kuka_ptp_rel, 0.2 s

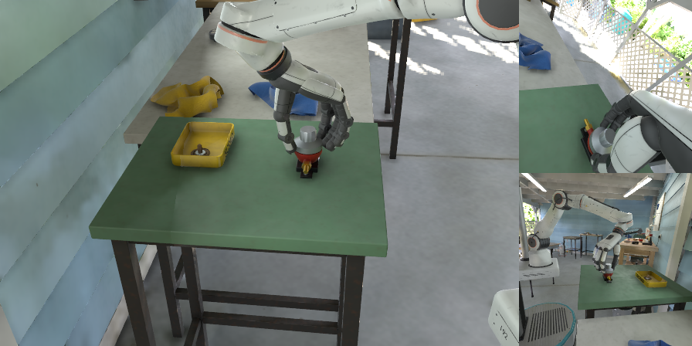R joints 40 32 77 -67 111 90, 414 -469 920, 0 0 -100, -95 -32 0, 51, tips 21 30 177, 30 103 178, 5 102 178, -18 97 173, -39 100 155. Torso joints 416. Camera 602 472 1458, -8 -84 -54, -99 12 -4

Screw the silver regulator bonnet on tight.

PTP_REL {A1 1.01, A2 3.73, A3 -5.95, A4 -1.66, A5 9.27, A6 1.41}
GRIP(52.8)
SET_thumb({thumb_x -0.1, thumb_y -5.0, thumb_z 0.0})
SET_index({index_x 0.1, index_y 4.0, index_z 0.0})
SET_middle({middle_x 0.0, middle_y 2.1, middle_z 0.0})
SET_ring({ring_x 0.0, ring_y 2.1, ring_z 0.0})
SET_little({little_x -0.1, little_y 2.2, little_z 0.0})
